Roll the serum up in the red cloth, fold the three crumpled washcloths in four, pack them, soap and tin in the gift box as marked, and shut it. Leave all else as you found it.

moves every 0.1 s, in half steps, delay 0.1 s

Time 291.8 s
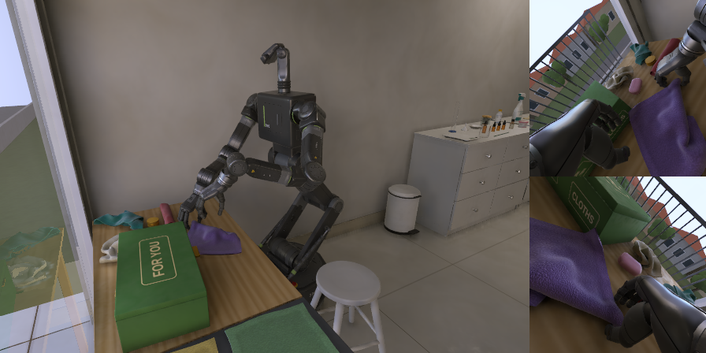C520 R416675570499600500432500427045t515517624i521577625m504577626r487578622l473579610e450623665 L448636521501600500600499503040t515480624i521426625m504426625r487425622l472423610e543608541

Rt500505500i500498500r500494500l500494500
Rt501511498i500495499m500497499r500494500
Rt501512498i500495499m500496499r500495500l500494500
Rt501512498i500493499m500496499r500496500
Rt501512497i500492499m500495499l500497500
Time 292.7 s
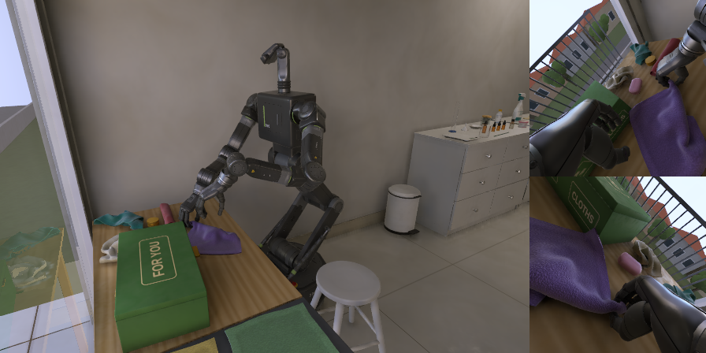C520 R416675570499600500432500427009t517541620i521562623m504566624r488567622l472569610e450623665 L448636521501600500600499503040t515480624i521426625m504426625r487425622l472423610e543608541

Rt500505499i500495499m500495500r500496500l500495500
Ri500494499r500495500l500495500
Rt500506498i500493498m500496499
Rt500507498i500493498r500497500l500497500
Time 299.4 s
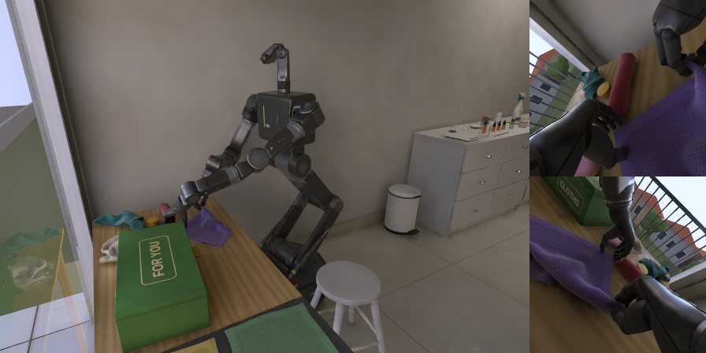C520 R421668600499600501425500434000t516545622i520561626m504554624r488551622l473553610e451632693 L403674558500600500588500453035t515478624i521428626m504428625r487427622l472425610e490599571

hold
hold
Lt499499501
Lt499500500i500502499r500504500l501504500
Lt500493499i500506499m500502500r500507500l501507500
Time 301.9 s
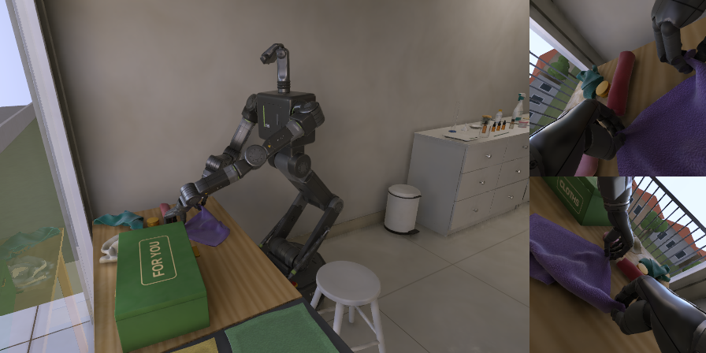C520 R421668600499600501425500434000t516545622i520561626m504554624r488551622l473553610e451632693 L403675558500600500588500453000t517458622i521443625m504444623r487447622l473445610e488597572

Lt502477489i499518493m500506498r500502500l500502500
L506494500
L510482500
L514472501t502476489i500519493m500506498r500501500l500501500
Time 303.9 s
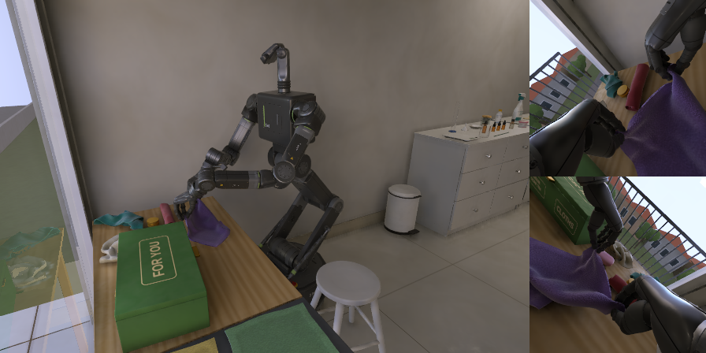C520 R418653593491599492427488432000t516545622i520561626m504554624r488551622l473553610e448630688 L417651548489599503593512466000t515457623i522444627m503447624r487452622l473450610e521612552

R493448480492498508500e483488483 L535454467504486510500m501508497
R493446478492498508500e483486481 L535454467504486510500
R497444476492498508500e475480481 L533450467504488510500
R499442472490498508500e465472481 L527444469502490512500
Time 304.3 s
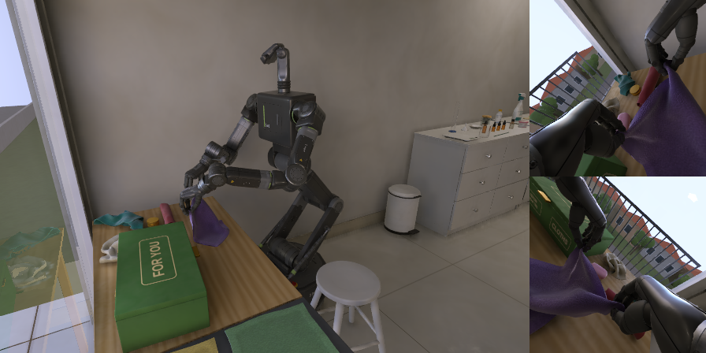C520 R417642587486598487429480432000t517545622i521561626m504553624r488551622l473553610e444626684 L424642541481598504595520476000t515457623i522444627m503447624r487453622l472451610e530613548

R499442472490498508500e471474479 L521442471502490512500
R499440472490496508500e483480473 L519440471502490512500
R501440470492496508500e489482468 L519440471502490512500
R501440470492498508500 L519440473500492512500
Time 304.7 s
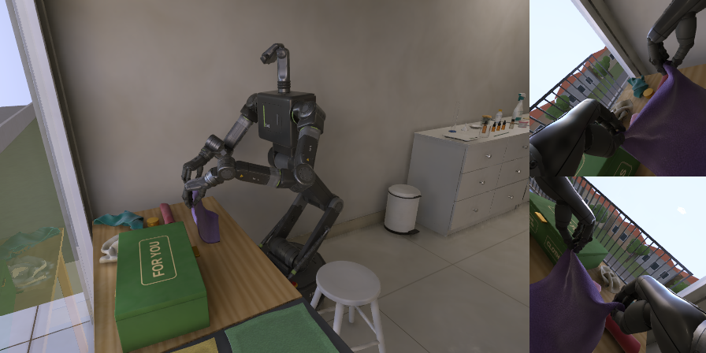C520 R416630580480596480432472432000t517545621i522561626m504553624r488551622l473553610e440622679 L428630534472596505594529484000t515457623i522444627m503447624r487453622l472451610e536611545

R501440470490498508500 L519438471500492512500
R499440472490496510500 L519440471502490512500
R499442472490496510500 L519440471502490512500
R499440472490498508500 L519440473500490512500
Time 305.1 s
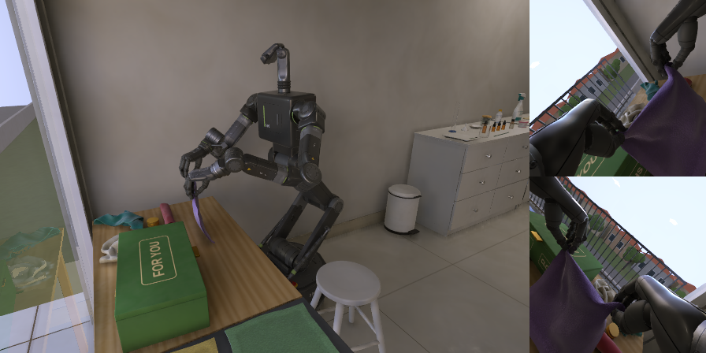C520 R416617573474593474436463433000t517545621i522561626m504553624r488551622l473553610e438618672 L432617527463593504592537491000t515457623i522444627m503446625r487453622l472451610e541609542

R499454478492498506500 L515452479500494510500
R502474490 L508476492
hold
hold
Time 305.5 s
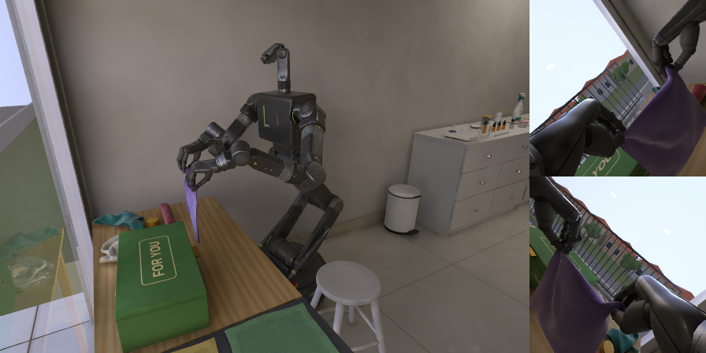C520 R416610569471591470438458434000t517545621i522561626m504553624r488551622l473553610e438616669 L434610523458591503590542494000t515457623i522444627m503446625r487453622l472451610e543608541

hold
hold
L502496502
L502496502500498500500
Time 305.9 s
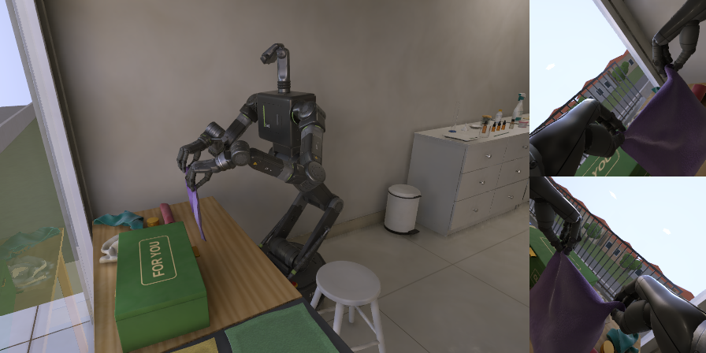C520 R416610569471591469438458434000t517545621i522561626m504553624r488551622l473553610e438616669 L434610523458591503590542494000t515457623i522444627m503446625r487453622l472451610e543608541

hold
L500498502
hold
hold
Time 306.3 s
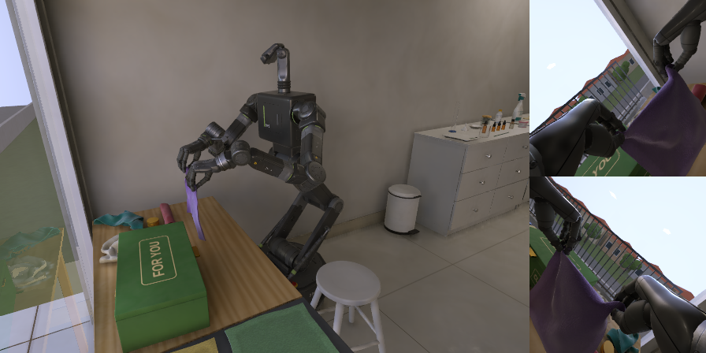C520 R416610569471591469438458434000t517545621i522561626m504553624r488551622l473553610e438616669 L434610523458591502591542495000t515457623i522444627m503446625r487453622l472451610e543608541

hold
hold
R500498504
hold
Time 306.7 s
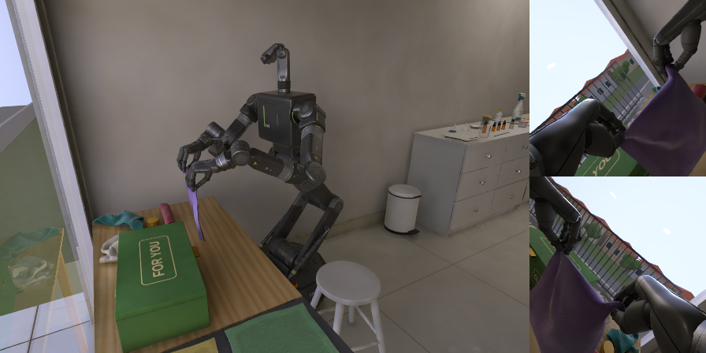C520 R416610569471591469438458434000t517545621i522561626m504553624r488551622l473553610e438616669 L434610523458591502591542495000t515457623i522444627m503446625r487453622l472451610e543608541

hold
hold
hold
hold
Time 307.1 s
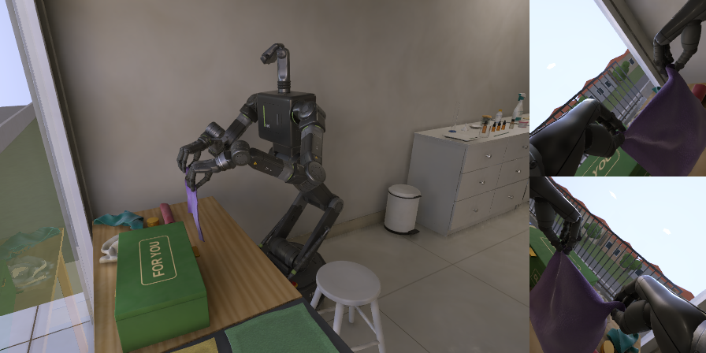C520 R416610569471591469438458434000t517545621i522561626m504553624r488551622l473553610e438616669 L434610523458591502591542495000t515457623i522444627m503446625r487453622l472451610e543608541

hold
hold
hold
hold
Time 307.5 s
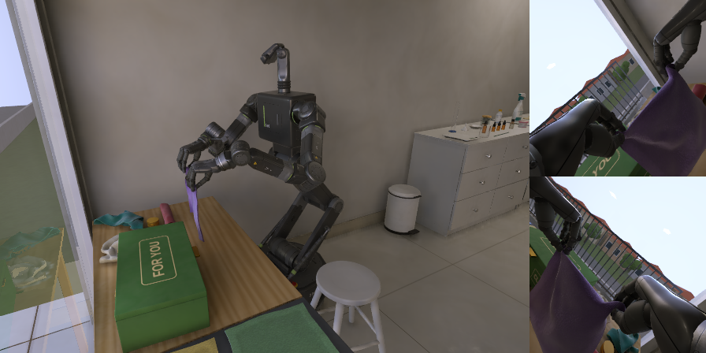C520 R416610569471591469438458434000t517545621i522561626m504553624r488551622l473553610e438616669 L434610523458591502591542495000t515457623i522444627m503446625r487453622l472451610e543608541

hold
hold
hold
hold
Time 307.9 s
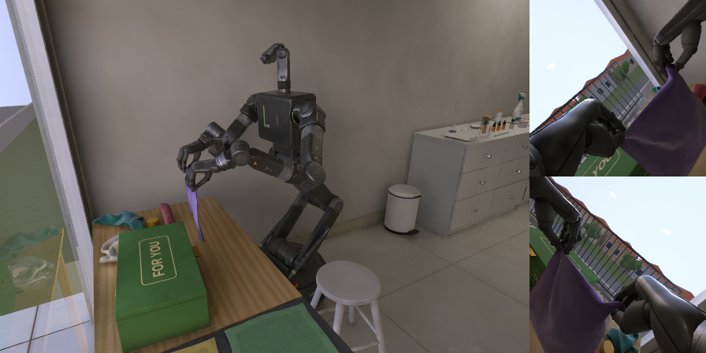C520 R416610569471591469438458434000t517545621i522561626m504553624r488551622l473553610e438616669 L434610523458591502591542495000t515457623i522444627m503446625r487453622l472451610e543608541

hold
hold
hold
hold
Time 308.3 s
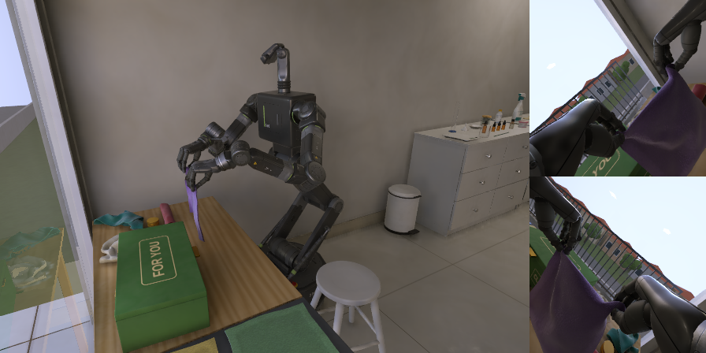C520 R416610569471591469438458434000t517545621i522561626m504553624r488551622l473553610e438616669 L434610523458591502591542495000t515457623i522444627m503446625r487453622l472451610e543608541

hold
R488506498 L490502498
R476512495 L478506493
R470516493 L472508489
R470516493 L472508489
